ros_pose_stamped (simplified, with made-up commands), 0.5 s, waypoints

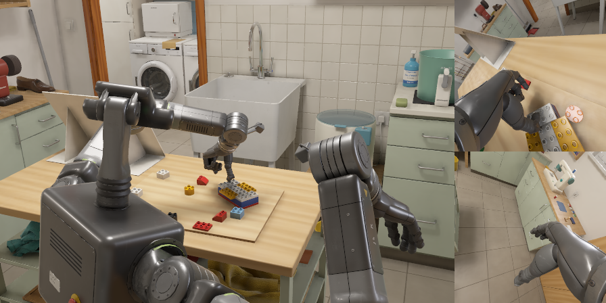R 330 -407 232, 0 0 -100, 98 -20 0, 96, tips 15 -12 123, 21 106 124, 4 106 125, -13 107 122, -28 104 102. L 588 307 55, 1 0 -100, -9 -100 0, 39, tips 15 -10 114, 15 -84 115, 6 -44 74, -10 -40 66, -21 -40 59. Base. Camera -296 -776 687, 60 71 -36, 76 -65 -3
right_pose: {position: {x: 0.3299, y: -0.4068, z: 0.2318}, orientation: {x: -0.774, y: -0.634, z: -0.002, w: 0.002}}
right_gripper: {position: 0.0960}
right_thumb: {thumb_x: 0.0150, thumb_y: -0.0120, thumb_z: 0.1231}
right_index: {index_x: 0.0211, index_y: 0.1057, index_z: 0.1242}
right_middle: {middle_x: 0.0040, middle_y: 0.1063, middle_z: 0.1253}
right_ring: {ring_x: -0.0125, ring_y: 0.1067, ring_z: 0.1216}
right_little: {little_x: -0.0281, little_y: 0.1044, little_z: 0.1022}
left_pose: {position: {x: 0.5878, y: 0.3072, z: 0.0551}, orientation: {x: 0.999, y: -0.047, z: 0.004, w: 0.001}}
left_gripper: {position: 0.0387}
left_thumb: {thumb_x: 0.0148, thumb_y: -0.0099, thumb_z: 0.1139}
left_index: {index_x: 0.0151, index_y: -0.0835, index_z: 0.1149}
left_middle: {middle_x: 0.0062, middle_y: -0.0437, middle_z: 0.0743}
left_ring: {ring_x: -0.0098, ring_y: -0.0401, ring_z: 0.0659}
left_little: {little_x: -0.0212, little_y: -0.0395, little_z: 0.0590}
base: {forward: 0.0000, left: 0.0000, turn_left: 0.000}

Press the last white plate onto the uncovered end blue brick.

right_pose: {position: {x: 0.3295, y: -0.4075, z: 0.2316}, orientation: {x: -0.774, y: -0.634, z: -0.001, w: 0.002}}
left_pose: {position: {x: 0.5875, y: 0.3067, z: 0.0329}, orientation: {x: 0.999, y: -0.047, z: 0.003, w: 0.001}}
left_thumb: {thumb_x: 0.0146, thumb_y: -0.0107, thumb_z: 0.1133}
left_index: {index_x: 0.0153, index_y: -0.0828, index_z: 0.1141}
left_middle: {middle_x: 0.0063, middle_y: -0.0437, middle_z: 0.0745}
left_ring: {ring_x: -0.0099, ring_y: -0.0405, ring_z: 0.0657}
left_little: {little_x: -0.0209, little_y: -0.0396, little_z: 0.0591}
base: {forward: 0.0001, left: 0.0000, turn_left: 0.000}
